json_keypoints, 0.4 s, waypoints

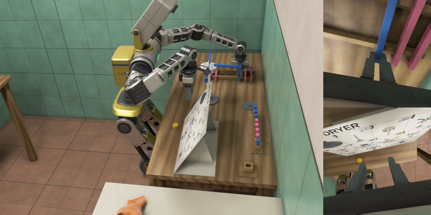R 305 -276 317, 0 0 -100, -3 -100 0, 46. L 566 364 44, 0 0 -100, 100 -4 0, 11. Base. Camera 437 -1565 1165, -17 80 -58, 99 15 -8
{"right": {"points": [304.5, -276.6, 437.0, 305.5, -243.1, 317.1, 303.6, -309.2, 316.9]}, "left": {"points": [565.5, 364.2, 163.6, 581.1, 363.2, 43.7, 550.3, 364.5, 43.6]}, "base": [0.0, 0.0, 0.000]}

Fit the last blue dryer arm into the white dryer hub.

{"left": {"points": [550.4, 348.8, 263.5, 558.8, 343.9, 143.5, 541.1, 353.2, 143.6]}, "base": [-0.2, -0.1, 0.000]}
